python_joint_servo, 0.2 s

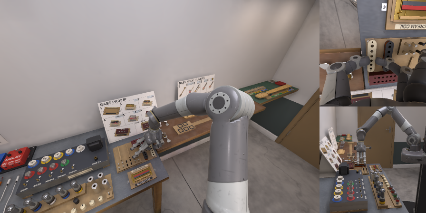R joints 20 38 47 109 -42 54 -83, 542 181 28, -4 11 -99, -32 94 12, 12, tips 0 -19 158, 30 124 157, 0 17 160, -30 124 157. Torso joints 744. Base. Camera 28 152 745, 81 -4 -58, -5 -100 0
arm.servo_j([0.350, 0.657, 0.817, 1.903, -0.731, 0.944, -1.456])
arm.gripper.move(0.012)
arm.move_thumb(0.000, -0.019, 0.158)
arm.move_index(0.030, 0.124, 0.157)
arm.move_middle(0.000, 0.017, 0.160)
arm.move_ring(-0.030, 0.124, 0.157)
torso.move(0.744)
base.move(0.000, 0.000, 0.000)

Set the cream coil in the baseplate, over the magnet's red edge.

arm.servo_j([0.347, 0.661, 0.813, 1.903, -0.733, 0.939, -1.453])
arm.gripper.move(0.026)
arm.move_thumb(0.000, -0.026, 0.158)
arm.move_middle(0.000, 0.024, 0.160)
